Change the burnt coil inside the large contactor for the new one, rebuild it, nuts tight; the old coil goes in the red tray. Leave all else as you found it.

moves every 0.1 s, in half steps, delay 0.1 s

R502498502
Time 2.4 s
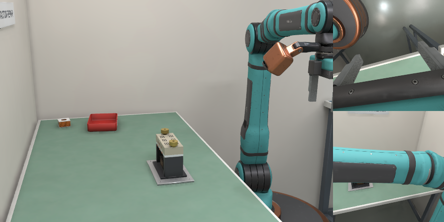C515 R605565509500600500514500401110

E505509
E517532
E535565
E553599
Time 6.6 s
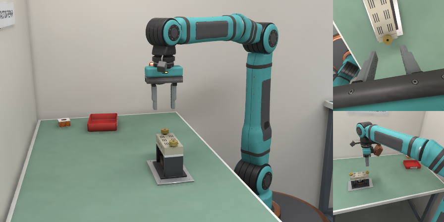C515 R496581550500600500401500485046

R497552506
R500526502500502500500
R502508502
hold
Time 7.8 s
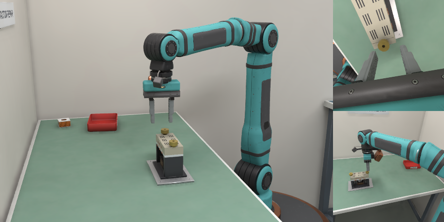C515 R496588550500600500401500487046

hold
hold
R510516497
R519534494
R519546494
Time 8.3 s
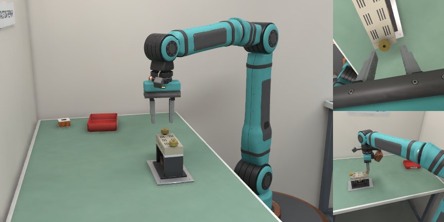C515 R497590550500600500401500487046

R514546498
R506530501
hold
hold
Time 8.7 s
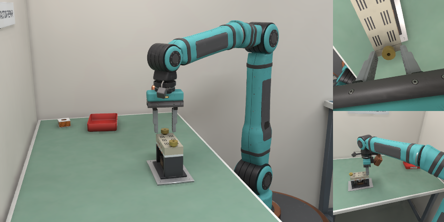C515 R499596549500600500401500487046

hold
R502498502500500502460
R502498502500500502460
R502498502500500500460
R502498502500500500474
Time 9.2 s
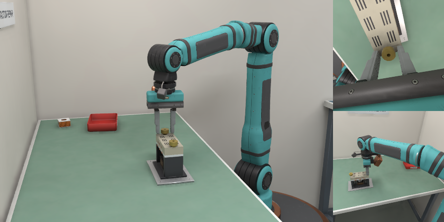C515 R498596549500600500401500487025

hold
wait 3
R502498502500456500500
R502498502500412500500
R502498502500374500500
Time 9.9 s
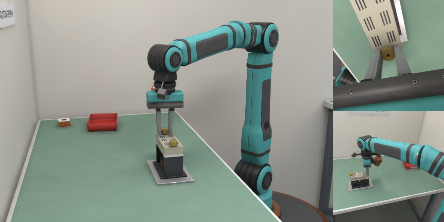C515 R498596549500600500403500477025

R503498503500360500500
R504498502500356500500
R503498503502356501500
R503498503501356502500
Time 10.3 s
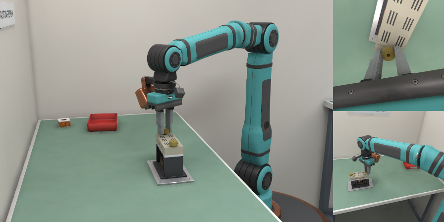C515 R498596549500600500445500417025

R504498503500356500500
R503498503500356500500
R504498504500356500500
R504498504500354500500
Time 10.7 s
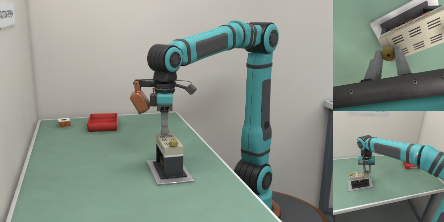C515 R498596549500600500520500402025

R503498503502354501500
R504498505502354501500
R503498505502356501500
R504498505501356502500
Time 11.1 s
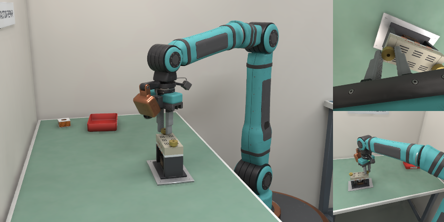C515 R498596549500600500585500447025

R503498505501356502500
R504498505502356499500
R502498504502356500500
R501498504502354500500
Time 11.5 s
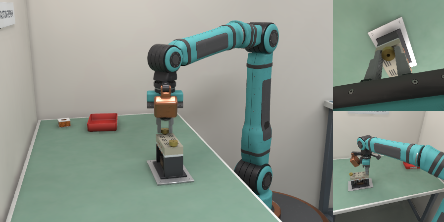C515 R498596549500600499597500523025

R502498505502354501500
R502498504502354501500
R502498504501356501500
R501498504501356502500
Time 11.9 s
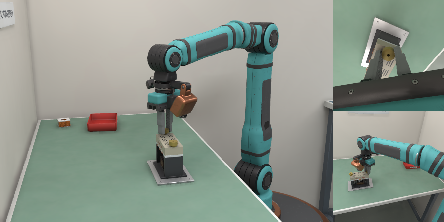C515 R499596549500600500551500586025

R502498504501356502500
R501498504500356502500
R502498504500362500500
R501498504502400500500
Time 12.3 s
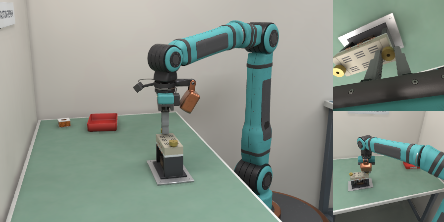C515 R499596549500600500474500597025

R501498503502442501500
hold
hold
hold
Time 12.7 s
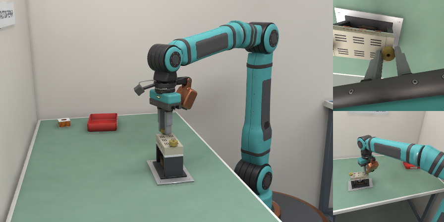C515 R499596549500600500443500582025

hold
R501498503500502500510
R501498503500510500500
R501498503500550500500
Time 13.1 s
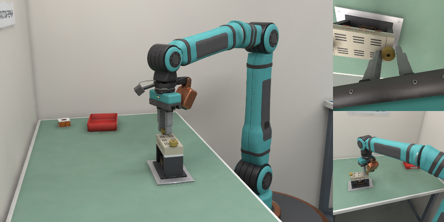C515 R498596549500600500444500583035

R503498502500594500500
R503496502500628500500
R503496503500642500500
R502496502500648500500
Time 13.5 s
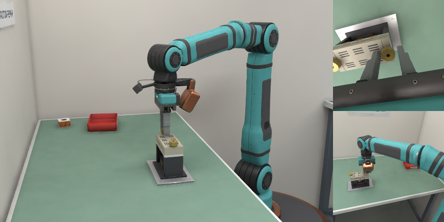C515 R499596549500600500499500600035

R500498502500650500500
R500498502500650500500
R501498502500650500500
R502496503498650501500
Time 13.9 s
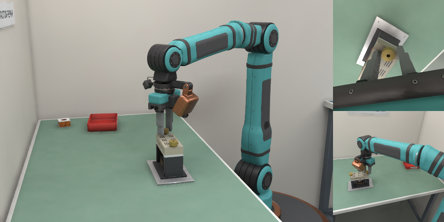C515 R498596549500600500573500569035

R503496503499650501500
R502498504499650502500
R501498503500650500500
R502498502498650500500
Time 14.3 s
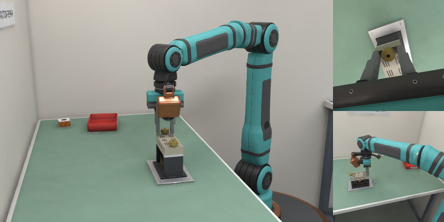C515 R499596549500600500600500493035

R502498502498650500500
R502496501498650501500
R503496501500650500500
R501498502500650500500
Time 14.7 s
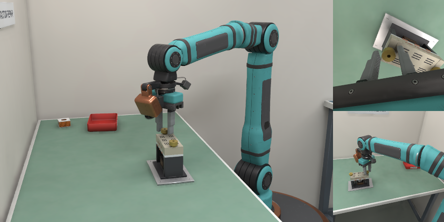C515 R499596549500600500562500422035

R502498501500650500500
R501498503500652500500
R501496502500652500500
R502498502500650500500
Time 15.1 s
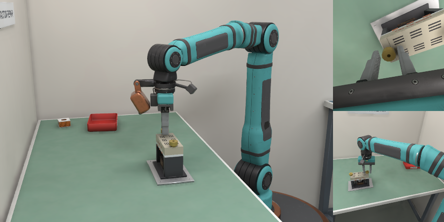C515 R498596549500600500484500401035

R502498502500650500500
R503498501500650500500
R501496502500650500500
R501496501500650500500
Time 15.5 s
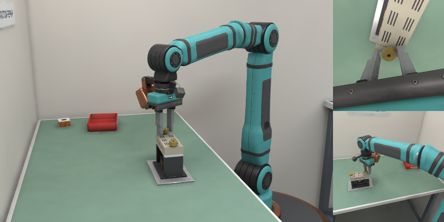C515 R499596549500600500416500445035

R501498503500650500500
R501498503500650500500
R502498502500644500465
R502498502500606500500
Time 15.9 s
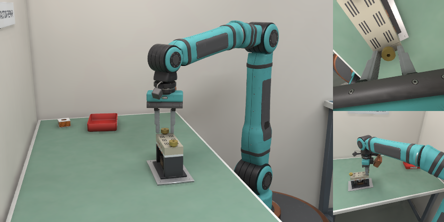C515 R498596549500600500403500524029

R502498501500556500500
R501498502500482500500
R502496504500418500500
R502496504500376500500
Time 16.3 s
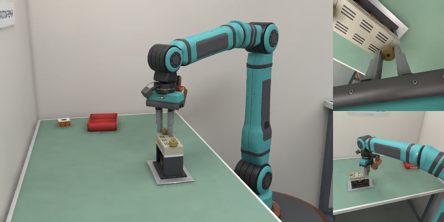C515 R498596549500600500405500532025

R503496501500356500500
R502496502500352500500
R502496502500350500500
R503496503500350500500
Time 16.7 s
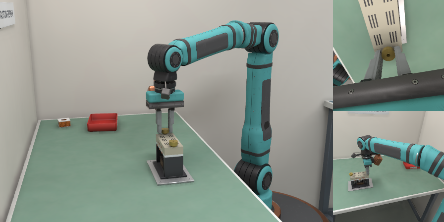C515 R498596549500600500411500455025

R504496502500348500500
R503496503500348500500
R503496503500348500500
R504496503501348502500
